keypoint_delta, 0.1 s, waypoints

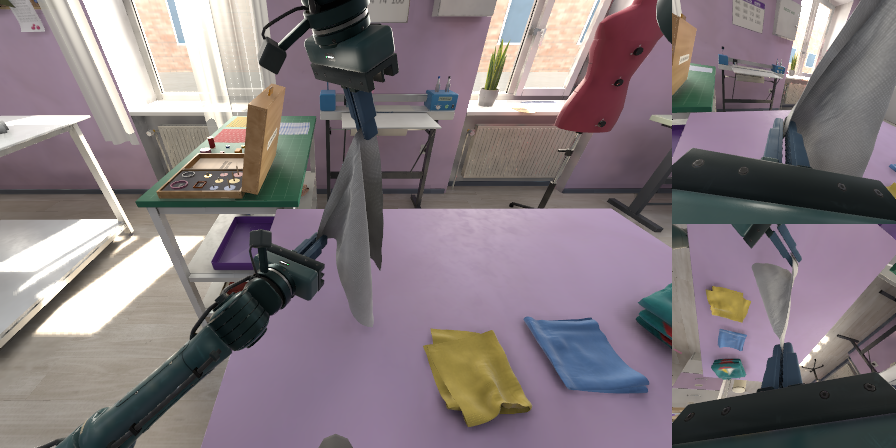R 44 117 400, 30 93 22, -58 -1 82, 2. L -34 337 414, 46 5 88, 88 2 -47, 6. Base. Head 0 35. Camera 1339, 0 58 81, 100 0 0

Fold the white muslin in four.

R500500499498501504503501497 L500498505499500500509500496 B500500500 E500503
